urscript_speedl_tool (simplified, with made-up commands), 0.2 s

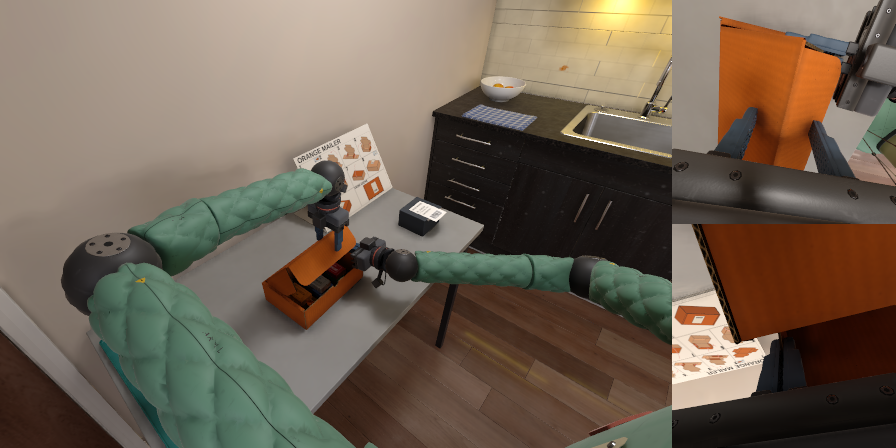R 0 702 809, -74 17 65, -67 -3 -74, 2. L -45 630 744, -3 100 3, 75 4 -66, 59. Base. Camera 816, -2 61 79, 100 4 0

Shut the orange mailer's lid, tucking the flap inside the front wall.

right: speedl(in_tool([0.000, 0.000, 0.000, 0.00, 0.00, 0.00]), a=5)
right: rq_move(254)
left: speedl(in_tool([-0.001, -0.009, 0.025, 0.66, 0.01, -0.01]), a=5)
left: rq_move(135)
set_base([0.000, 0.000, 0.00])
